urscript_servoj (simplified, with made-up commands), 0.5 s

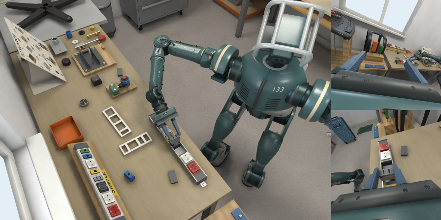R joints 69 87 -80 117 -47 41 -62, 422 -249 853, 35 76 -54, 91 -41 0, 38. L joints -7 48 61 109 -58 83 -30, 351 438 1037, 71 -70 -7, -69 -71 15, 110. Torso joints 249. Base. Camera 993 108 1893, -51 -36 -78, -56 83 -2
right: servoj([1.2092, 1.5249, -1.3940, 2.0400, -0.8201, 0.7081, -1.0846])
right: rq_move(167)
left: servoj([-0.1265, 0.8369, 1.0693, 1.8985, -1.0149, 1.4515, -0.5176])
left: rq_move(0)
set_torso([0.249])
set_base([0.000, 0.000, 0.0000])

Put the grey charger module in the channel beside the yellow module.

right: servoj([1.1520, 1.5052, -1.4237, 2.0168, -0.7963, 0.6559, -1.1714])
right: rq_move(182)
set_base([0.000, 0.000, 0.0001])
